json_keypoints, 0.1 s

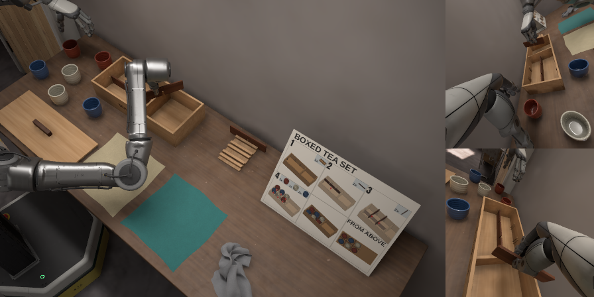R 673 -213 153, 1 1 -100, 38 92 1, 1, tips 17 39 134, 26 56 135, 7 58 135, -11 47 60. L 599 220 203, 0 0 -100, -64 77 0, 104, tips 9 10 133, 25 -112 135, 6 -113 135, -11 -113 131. Base. Camera 181 -1182 1300, 36 43 -83, 75 -66 -2
{"right": {"points": [671.3, -214.0, 273.1, 668.4, -223.2, 153.0, 676.7, -203.4, 153.2], "thumb": [16.7, 39.5, 134.4], "index": [25.6, 56.1, 135.3], "middle": [7.3, 58.2, 135.2], "ring": [-10.8, 46.8, 59.7]}, "left": {"points": [598.9, 220.2, 323.5, 559.5, 267.4, 203.3, 638.7, 172.4, 203.7], "thumb": [8.8, 10.0, 133.1], "index": [24.9, -112.4, 134.9], "middle": [6.5, -112.6, 135.3], "ring": [-11.3, -113.2, 131.3]}, "base": [0.0, 0.0, 0.000]}

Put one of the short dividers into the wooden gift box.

{"right": {"points": [660.7, -181.8, 273.2, 659.1, -189.3, 153.1, 664.8, -170.1, 153.5], "thumb": [18.0, 52.6, 129.8], "index": [23.3, 47.4, 131.7], "middle": [6.6, 53.6, 133.0]}, "left": {"points": [598.8, 220.7, 323.4, 559.5, 267.8, 203.2, 638.6, 172.7, 203.7]}}
